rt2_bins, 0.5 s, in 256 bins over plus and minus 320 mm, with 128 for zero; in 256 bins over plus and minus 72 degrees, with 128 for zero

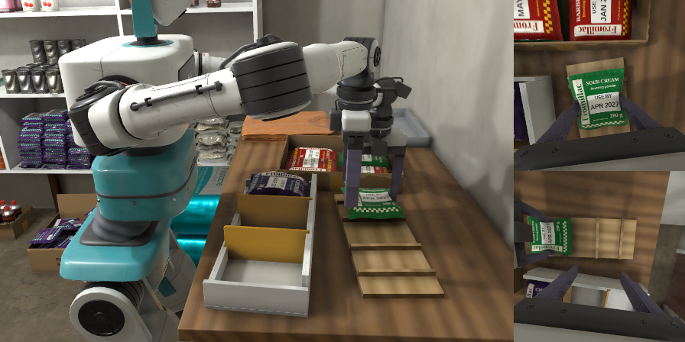R 470 -120 168, 0 0 -100, -12 -99 0, 102. L 558 54 57, -1 0 -100, 100 -1 -1, 97. Base. Camera 307 -918 560, -2 91 -40, 100 1 -3

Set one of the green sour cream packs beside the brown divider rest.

0 128 128 128 128 128 128 51 128 128 125 128 128 128 8 128 128 128
